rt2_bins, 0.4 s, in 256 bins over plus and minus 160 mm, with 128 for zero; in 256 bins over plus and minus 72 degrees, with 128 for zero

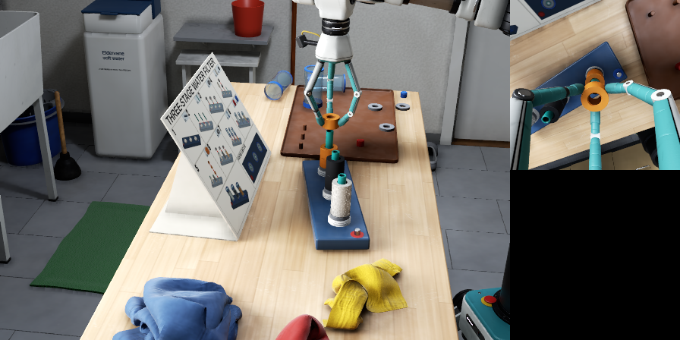R 579 -38 988, 0 0 -100, -95 -31 0, 35, tips 0 -24 199, 21 11 199, -20 12 199. Base. Camera 1021 1438 1642, -16 -88 -46, -98 18 0

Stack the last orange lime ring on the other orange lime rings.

0 128 127 123 128 128 128 225 128 128 128 128 129 127 128 128 128 128 128 128
